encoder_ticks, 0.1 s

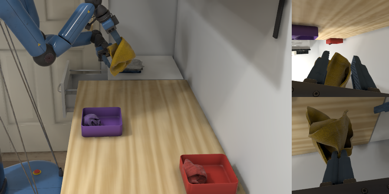R joints -31 22 115 -11 -107 21, 548 20 1093, 51 10 -86, -9 99 7, 4. L joints 19 4 90 67 -85 -97, 528 155 935, 41 -83 -39, 91 35 21, 45. Torso joints 736. Base. Camera 453 -1630 1590, 13 89 -43, 99 -12 3
1695,2297,3357,1928,830,2291,4,2265,2088,3068,2809,1083,940,45,736,0,0,2048

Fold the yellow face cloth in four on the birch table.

1689,2300,3353,1922,831,2387,0,2260,2032,3125,2833,1156,945,45,736,0,0,2048
